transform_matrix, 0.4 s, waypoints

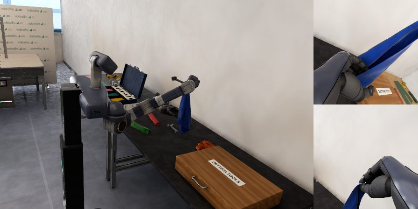R 651 -30 1342, 36 67 -65, 65 32 69, 0, tips 14 40 125, 21 51 126, 4 48 126, -13 47 121, -28 48 110. L 606 5 1119, 0 -100 -9, -100 0 0, 31, tips 15 -24 124, 21 -70 125, 4 -70 126, -13 -70 121, -27 -72 109. Base. Camera -288 -1385 1799, 43 83 -35, 90 -43 8
right matrix: -0.668 0.649 0.363 0.651 0.671 0.316 0.670 -0.030 0.320 0.692 -0.647 1.342; gripper: 0.000; thumb: 0.014 0.040 0.125; index: 0.021 0.051 0.126; middle: 0.004 0.048 0.126; ring: -0.013 0.047 0.121; little: -0.028 0.048 0.110
left matrix: -0.002 -1.000 0.000 0.606 -0.091 0.000 -0.996 0.005 0.996 -0.002 -0.091 1.119; gripper: 0.031; thumb: 0.015 -0.024 0.124; index: 0.021 -0.070 0.125; middle: 0.004 -0.070 0.126; ring: -0.013 -0.070 0.121; little: -0.027 -0.072 0.109
base: 0.000 0.000 0.000

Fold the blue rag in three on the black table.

right matrix: -0.662 0.652 0.369 0.652 0.677 0.310 0.667 -0.031 0.321 0.692 -0.647 1.342; thumb: 0.018 0.063 0.115; index: 0.020 0.037 0.120; middle: 0.005 0.041 0.122; ring: -0.013 0.047 0.122
left matrix: 0.001 -1.000 0.008 0.607 -0.094 -0.008 -0.996 0.006 0.996 0.000 -0.094 1.091; middle: 0.004 -0.070 0.125
